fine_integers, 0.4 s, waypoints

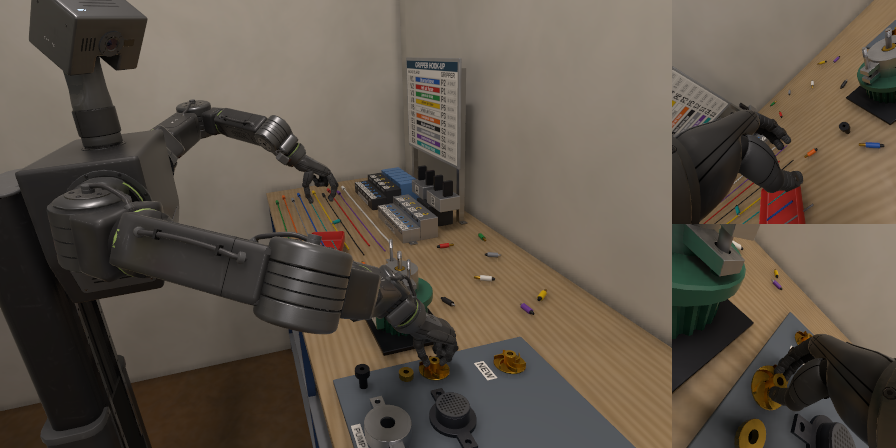R 564 -174 37, 0 0 -100, 100 0 0, 14, tips 13 25 104, 19 51 105, 5 51 104, -9 36 47, -19 35 43. L 451 271 240, 0 0 -100, -100 0 0, 38, tips 12 -14 104, 20 -65 106, 6 -65 106, -9 -34 55, -18 -33 50. Base. Camera 285 -818 604, 17 91 -37, 97 -22 -9
56415,-17398,3711,22162,22264,-15,1385,1260,2467,10387,1944,5109,10509,549,5114,10449,-865,3612,4715,-1855,3532,4315,45119,27077,24027,22257,-22151,5,3802,1221,-1398,10431,2015,-6455,10568,559,-6464,10553,-857,-3384,5541,-1769,-3325,4991,0,0,0

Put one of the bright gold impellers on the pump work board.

56426,-17343,6573,22171,22265,-23,1979,1257,2229,10397,1966,5380,10510,556,5371,10488,-893,3553,4697,-1824,3537,4313,45118,27078,24029,22255,-22150,4,3847,1229,-1391,10432,2012,-6530,10564,555,-6461,10556,-859,-3376,5469,-1827,-3328,4927,1,-14,-2
